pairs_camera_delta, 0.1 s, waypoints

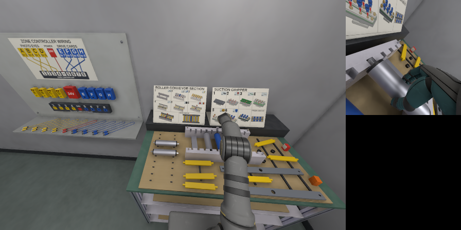R 409 173 794, -1 80 60, 100 5 -6, 36, tips 12 15 104, 17 64 105, 4 64 105. Base. Camera 714, 0 -80 -60

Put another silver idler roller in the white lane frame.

position x=+0 y=+7 z=+4 rotation rx=+0.5 ry=-0.4 rz=-0.3 grip=-15 thumb thumb_x=+2 thumb_y=+24 thumb_z=-7 index index_x=+0 index_y=-17 index_z=-4 middle middle_x=+0 middle_y=-10 middle_z=-3
